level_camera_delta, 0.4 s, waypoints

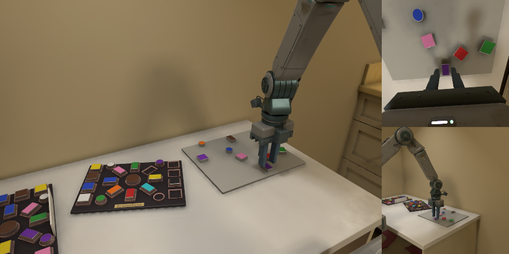R 216 430 646, -2 100 -1, 89 2 45, 29. Base. Camera 469, 0 45 89, 100 1 0

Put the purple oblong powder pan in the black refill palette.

R501513501500500500500 B500500500
